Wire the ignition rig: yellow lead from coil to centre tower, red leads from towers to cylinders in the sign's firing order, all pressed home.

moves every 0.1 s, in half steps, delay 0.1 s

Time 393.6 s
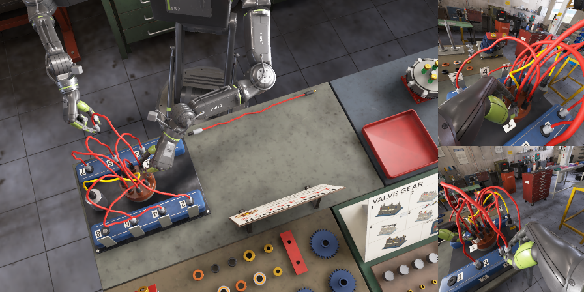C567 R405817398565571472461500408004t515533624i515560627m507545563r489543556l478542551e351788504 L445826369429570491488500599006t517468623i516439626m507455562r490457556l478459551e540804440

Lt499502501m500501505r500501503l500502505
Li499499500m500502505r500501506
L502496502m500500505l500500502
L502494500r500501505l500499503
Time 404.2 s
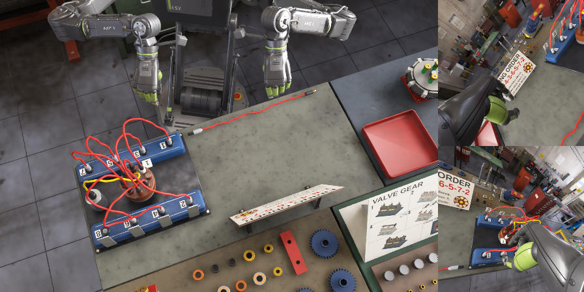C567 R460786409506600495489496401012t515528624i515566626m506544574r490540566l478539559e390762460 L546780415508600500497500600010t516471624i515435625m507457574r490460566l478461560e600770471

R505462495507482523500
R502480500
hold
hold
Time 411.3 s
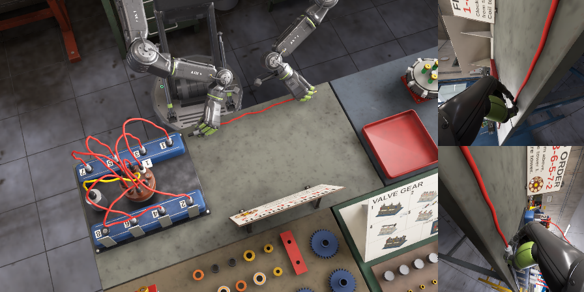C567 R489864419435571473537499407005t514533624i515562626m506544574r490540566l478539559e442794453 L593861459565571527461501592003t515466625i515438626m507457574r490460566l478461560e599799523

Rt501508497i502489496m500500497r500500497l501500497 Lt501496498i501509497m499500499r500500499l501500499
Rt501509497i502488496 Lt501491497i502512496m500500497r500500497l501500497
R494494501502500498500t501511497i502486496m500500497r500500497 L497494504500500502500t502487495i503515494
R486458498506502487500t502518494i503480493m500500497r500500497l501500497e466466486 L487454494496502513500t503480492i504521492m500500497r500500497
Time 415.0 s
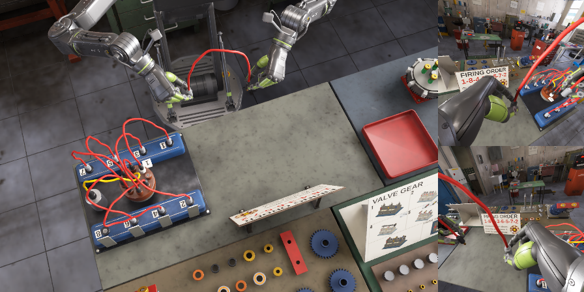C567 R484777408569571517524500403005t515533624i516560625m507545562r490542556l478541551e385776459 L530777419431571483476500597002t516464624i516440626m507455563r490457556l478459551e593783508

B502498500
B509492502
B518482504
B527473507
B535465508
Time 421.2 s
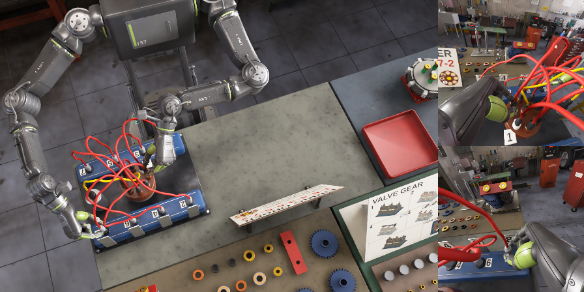C567 R414836319569572507505505400004t515533624i516560625m507545562r490543556l478541551e349799410 L450820363441574467452500588002t515465624i516440626m507455563r490457556l478459551e534798437

R501512502
R503506503
R503502503
R501504502
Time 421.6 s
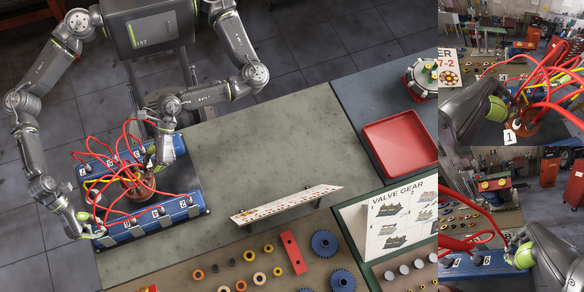C567 R414839319569572507505505400004t515533624i516560625m507545562r490543556l478541551e349800410 L450820363441574467452500588002t515465624i516440626m507455563r490457556l478459551e534798437

hold
R501502504
hold
hold
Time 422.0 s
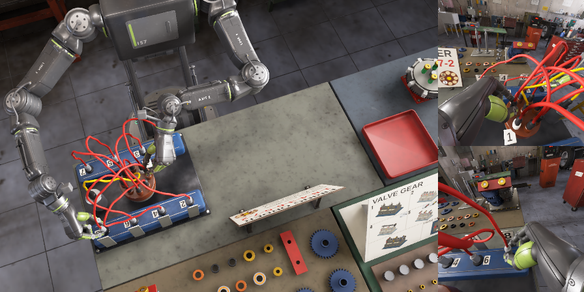C567 R414840319569572507505505400004t515533624i516560625m507545562r490543556l478541551e349801410 L450820363441574467452500588002t515465624i516440626m507455563r490457556l478459551e534798437

hold
R501504504t501512496i502489496
R499514506t501516495i503485495
R498526508t501517494i503484494
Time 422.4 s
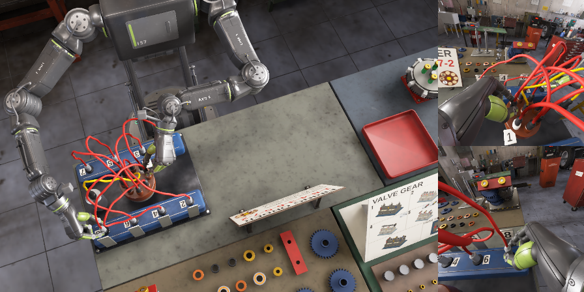C567 R414841319569572507505505400004t515534624i516560625m507545562r490543556l478541551e349801410 L450820363441574467452500588002t515465624i516440626m507455563r490457556l478459551e534798437

R499536512t501518493i503482493e501510502 Lt501488496
R498542518t501522491i503478491 Le499492498
R497538520t502525490i504475489
R503538515t502526489i504470486
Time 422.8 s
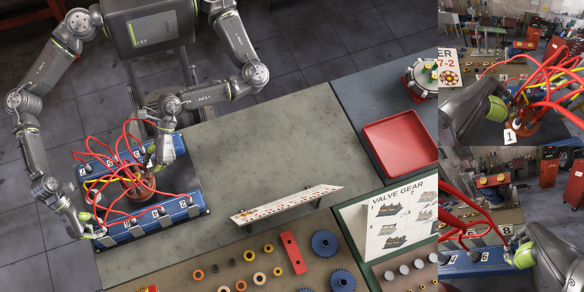C567 R414844320570571505504503400003t516535623i517561625m507545562r490543556l478541551e349802411 L450820364441574467452500588002t515465624i516440626m507455563r490457556l478459551e534797436

R506538510t503529487i506466483
R503538505t503532484i507464481
R497528503
R492528508
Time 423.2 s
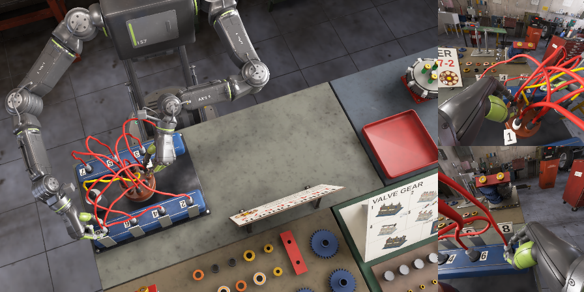C567 R414846320570571505504503400002t517536623i517560625m507545562r490543556l478541551e349803411 L450820364441574467452500588002t515465624i516440626m507455563r490457556l478459551e534797436

R491528512
R494528515
R498526516
R502510509
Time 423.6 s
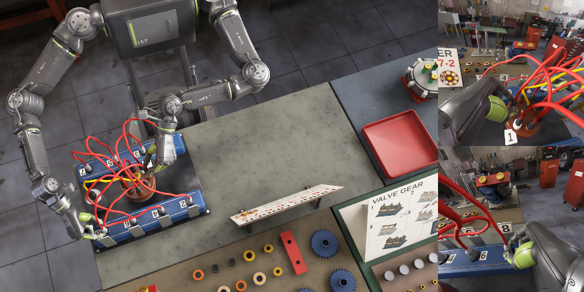C567 R414846320570571505504502400002t518536623i517561625m507545562r490543556l478541551e349804412 L451820363441574467451500587002t515465624i516440626m507455563r490457556l478459551e534797436

R504494501
R504492501
hold
hold
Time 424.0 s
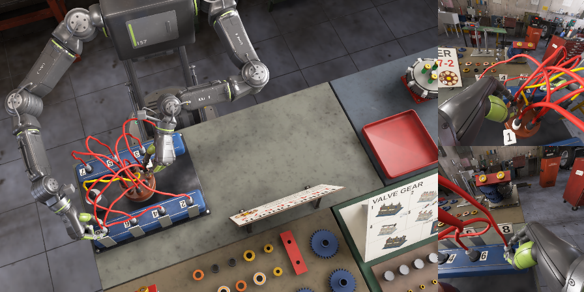C567 R414846320569572507505504400002t516536623i516560625m507545562r490543556l478541551e350803411 L450820363441574467452500588002t515465624i516440626m507455563r490457556l478459551e534797436

Rt504526489i505471487m500500499r500501499l500501499
Rt503518493i503479492m500501498r500501498
R498506508t502515495i502483494m500500499r500501499
R497520514t503519493i504479492
R497530522t502517494i503480493m500499501r500500501l500500501
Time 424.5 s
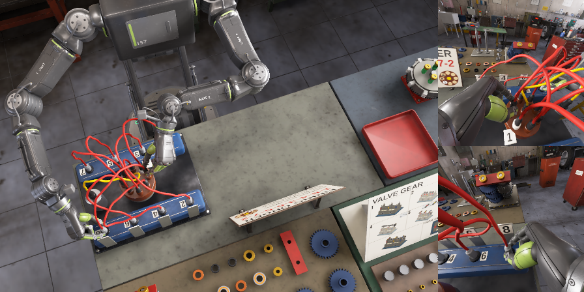C567 R414846320569572506505504400003t516535624i516561626m507546561r490544555l478542550e349803411 L450820363441574467452500588002t515465624i516440626m507455563r490457556l478459551e534797436

R497538528t502520492i504476490
R505540522t500521491i503471487m500500501
R507538512t500522490i506465484
R503538505t500524488i507462482
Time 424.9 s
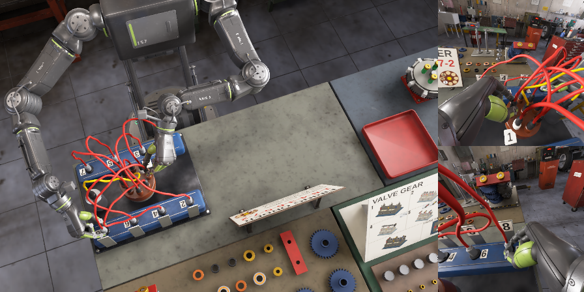C567 R414847321571571504504502400000t519540622i515565626m507545562r490544556l477542551e348804413 L450820364441574467452500587002t515465624i516440626m507455563r490457556l478459551e534797436

R498538501t501528485i508460479
R490538508
R488536516507498506500i506462480
R492536519
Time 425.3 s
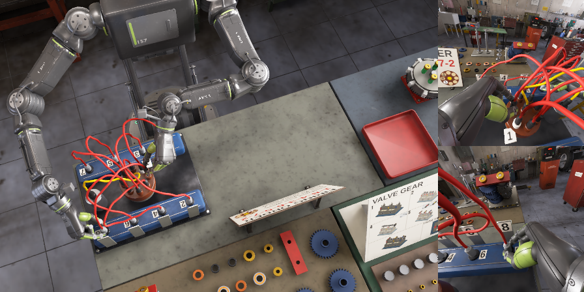C567 R413847321571570504505502400001t520538622i516562626m507545562r490544556l477542551e350805412 L450820364441574467452500587002t515465624i516440626m507455563r490457556l478459551e534797436

R500534518
R504514509
R504496501
R504494499
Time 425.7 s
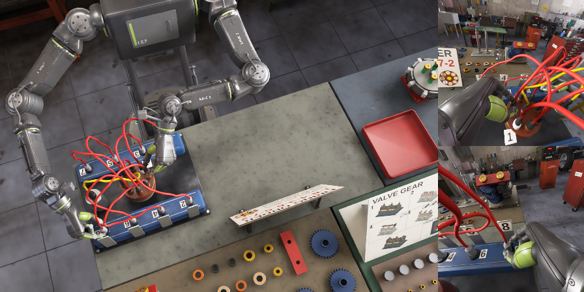C567 R413847321570571505505503400000t520539622i517563626m507545562r490544556l477542551e349804412 L450820364441574467452500588002t515465624i516440626m507455563r490457556l478459551e534797436

R502494500
Rt502531484
hold
Rt502524489i505471487
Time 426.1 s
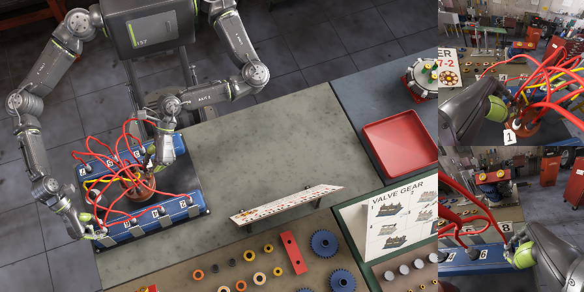C567 R414847320569572507505505400002t518537623i516562626m507545562r490544556l477542551e350803411 L450820363441574467452500588002t515465624i516440626m507455563r490457556l478459551e534797436

Rt500509497i501489497
Rt500499500i500501500
Rt500497500i500503500
Rt500496500i500504500
hold
Rt500497500m500500501
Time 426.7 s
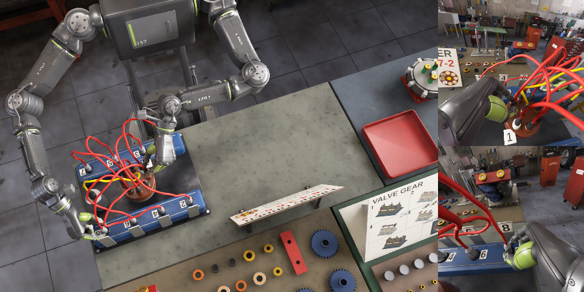C567 R413847320569572507505505400006t518534623i515565626m507545562r490544556l477542551e350803411 L450820363441574467452500588002t515465624i516440626m507455563r490457556l478459551e534797436

Rt499497501i500500499m500499505r500500503l501498503
Rt498496501m500499506r500499504l501498505
Ri500499500m500500506r500497507l501498506
R497488503i500499500m499501504r500498504
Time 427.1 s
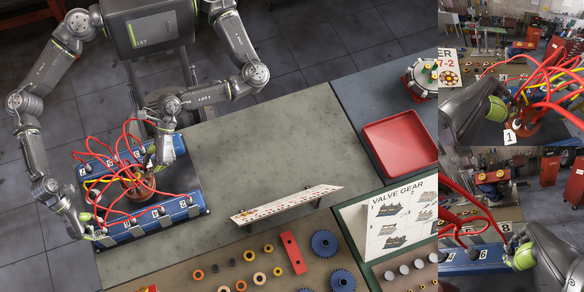C567 R413847320569572507505505400010t517530624i515567625m507544566r490543558l478541553e350803411 L450820363441574467452500588002t515465624i516440626m507455563r490457556l478459551e534797436

R473466500t499499500m499501504l500500503
R451440499m500500502r500500502l500500502
R461418501m500500502e479460501
R484404507500498502500m500500502r500500502
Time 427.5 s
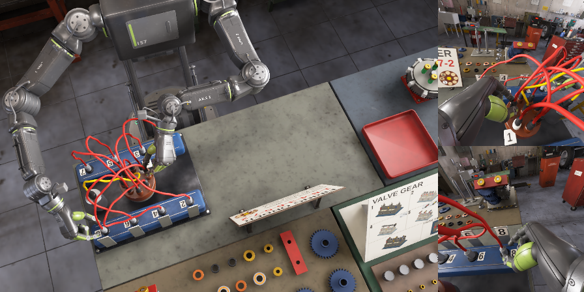C567 R408840320569572507505505400012t516528624i515566625m506545571r490541563l478540558e347801412 L450820363441574467452500587002t515465624i516440626m507455563r490457556l478459551e534797436

R490418514497488505500r500500502
R483444521493476511500m500500501l501499501
R476470523490470514500m500499501r500499501
R474484525490470516500r500499501
